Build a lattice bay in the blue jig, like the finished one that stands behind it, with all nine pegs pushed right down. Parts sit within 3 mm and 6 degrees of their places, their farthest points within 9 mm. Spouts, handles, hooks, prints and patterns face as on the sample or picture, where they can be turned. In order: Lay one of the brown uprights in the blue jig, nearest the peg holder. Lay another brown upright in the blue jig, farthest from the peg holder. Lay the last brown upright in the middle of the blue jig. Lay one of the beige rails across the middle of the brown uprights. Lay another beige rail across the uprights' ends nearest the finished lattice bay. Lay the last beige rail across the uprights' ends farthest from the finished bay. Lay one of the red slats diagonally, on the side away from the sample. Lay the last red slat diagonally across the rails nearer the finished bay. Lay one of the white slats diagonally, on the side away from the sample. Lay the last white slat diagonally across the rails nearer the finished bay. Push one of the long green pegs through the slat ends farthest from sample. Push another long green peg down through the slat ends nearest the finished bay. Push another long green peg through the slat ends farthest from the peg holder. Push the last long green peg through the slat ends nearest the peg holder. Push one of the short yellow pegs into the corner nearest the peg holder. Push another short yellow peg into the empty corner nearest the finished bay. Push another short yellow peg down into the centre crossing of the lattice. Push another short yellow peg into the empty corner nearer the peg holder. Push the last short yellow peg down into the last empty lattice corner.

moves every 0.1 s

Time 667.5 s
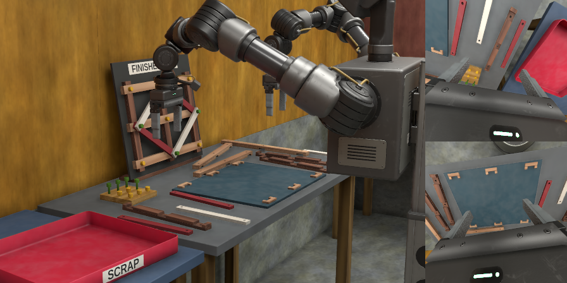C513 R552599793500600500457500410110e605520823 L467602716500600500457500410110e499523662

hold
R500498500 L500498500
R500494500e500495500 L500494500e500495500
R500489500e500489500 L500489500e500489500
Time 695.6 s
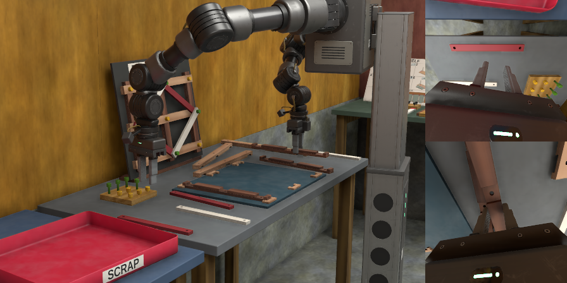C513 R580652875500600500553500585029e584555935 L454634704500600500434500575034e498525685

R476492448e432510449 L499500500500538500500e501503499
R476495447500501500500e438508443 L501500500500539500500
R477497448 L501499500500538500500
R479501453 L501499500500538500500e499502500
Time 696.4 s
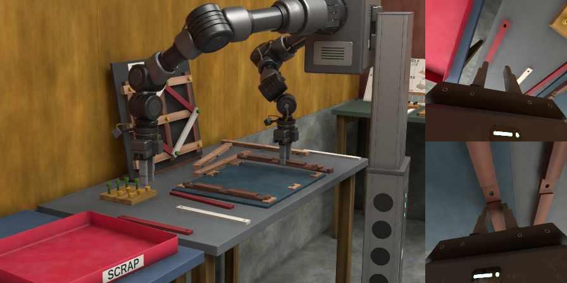C513 R566655842500600500553500585029e552564899 L454634704500600500536500593034e498525685

R499510499 L501499501500522500500
R500505501 L501499501500512500500
L500500500
hold
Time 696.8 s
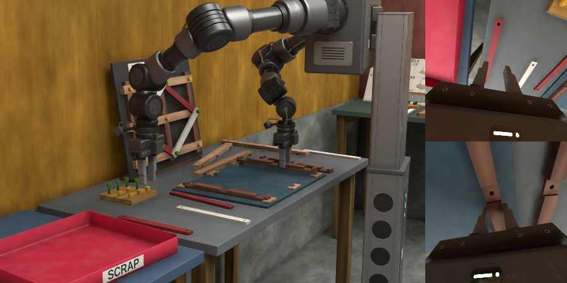C513 R566657842500600500553500585029e553566899 L454634705500600500550500587034e498525685

hold
L500500500500500500500
hold
hold
R500503501
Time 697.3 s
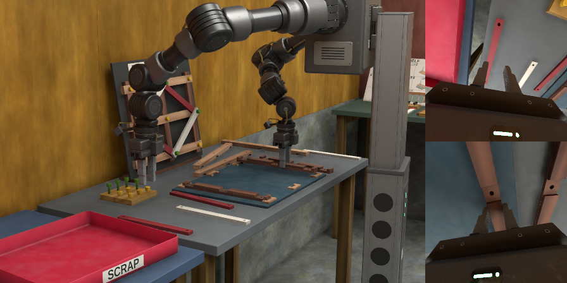C513 R566657842500600500553500585029e553566899 L454634705500600500550500587034e498525686

R500505500
R501507500
R501506500
R500506501
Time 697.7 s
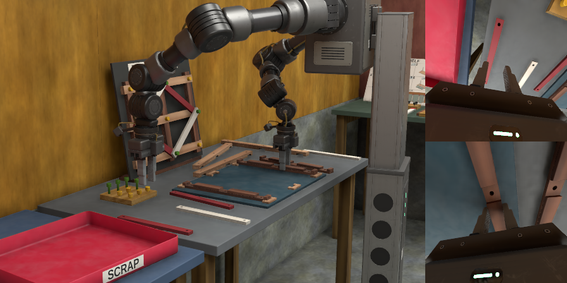C513 R566660842500600500553500585029e554568899 L454634705500600500550500587034e498525686

R500505501
hold
R501502500
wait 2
R501501500500500500510
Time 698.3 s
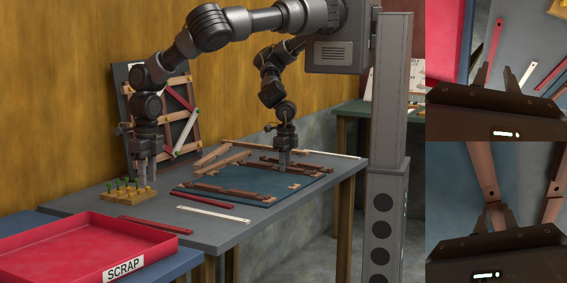C513 R566661842500600500553500585029e555568899 L454634704500600500550500587034e498525686

hold
hold
R500500500
hold
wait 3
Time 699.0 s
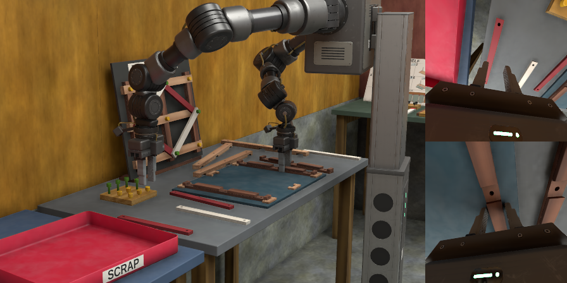C513 R566661842500600500553500585039e555568899 L454634705500600500550500587034e498525686

R500496500
R501491501
R502483502
R505477505500501500500
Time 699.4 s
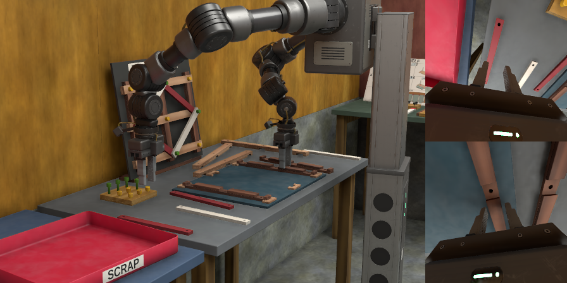C513 R566656843500600500553500585039e554566899 L454634705500600500550500587034e498525686

R514476515500503500500
R524479526500505499500
R531487533500506499500
R533495534500507500500
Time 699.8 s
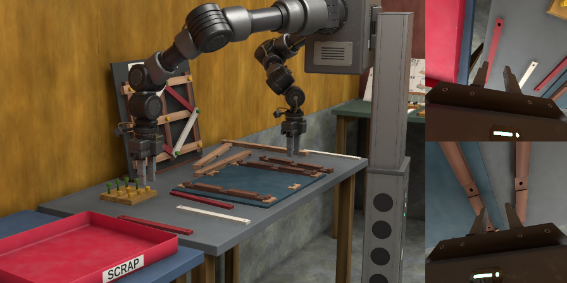C513 R576649854500600500559500580039e557562908 L453634704500600500550500587034e498525686

R530503532500506500500e531500533
R525508526500505500500e532502529
R516513518501503500500e530507523
R509516510500502500500e526509515
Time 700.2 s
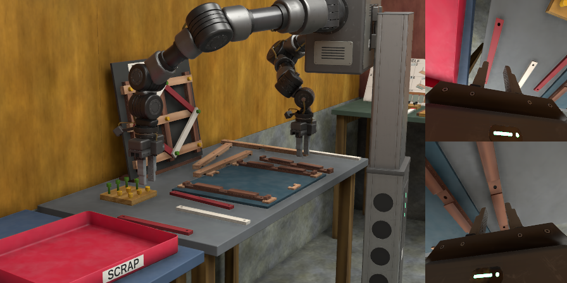C513 R585653863500600500564500576039e570563921 L454634705500600500550500587034e497525686

R503514504500501500500e516507508
R501510501
R500505500
hold
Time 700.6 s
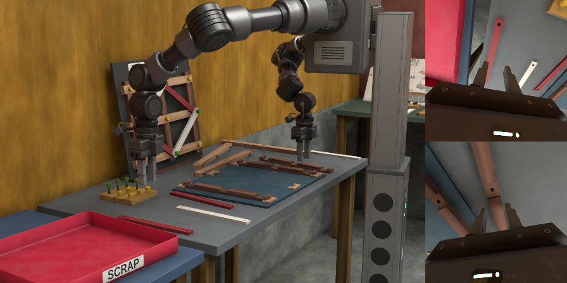C513 R586656864500600500565500576039e574566923 L454634705500600500550500587034e498525686

hold
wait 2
R500503500
R500507500
R500512500
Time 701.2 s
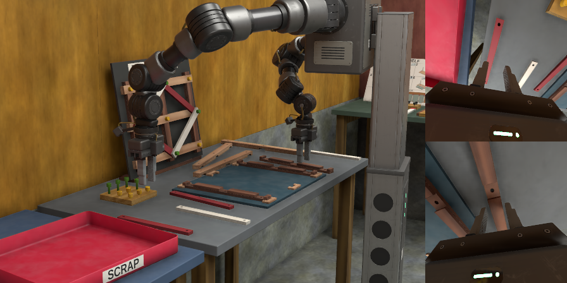C513 R586658864500600500565500576039e575567923 L454634705500600500550500587034e498525686

R500514500
R500513500
R501508500
R500503500
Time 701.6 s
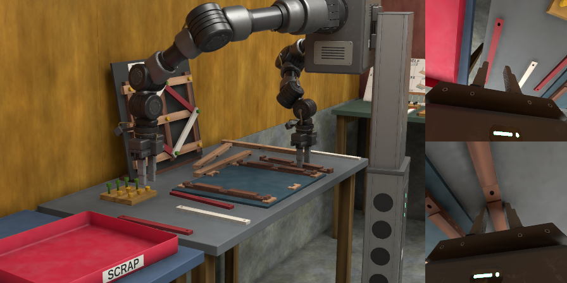C513 R586663864500600500565500576039e578569923 L454634705500600500550500587034e498525686

hold
hold
R501500500500500500461
hold
hold
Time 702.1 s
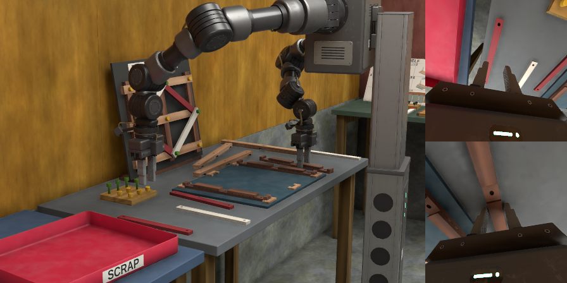C513 R586663864500600500565500576029e579569923 L454634705500600500550500587034e498525686

hold
hold
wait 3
R500495500
R499489499
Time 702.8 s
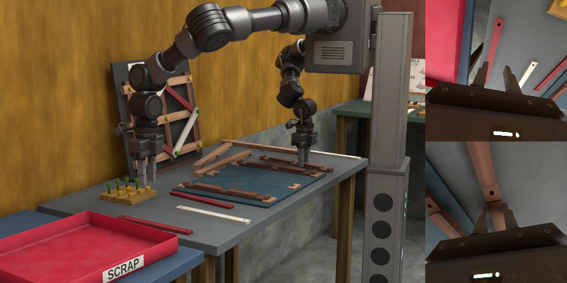C513 R586662864500600500565500576029e578569923 L454634705500600500550500587034e498525686

R495481494
R489476486500499500500
R480478473500498500500
R472483462500497500500
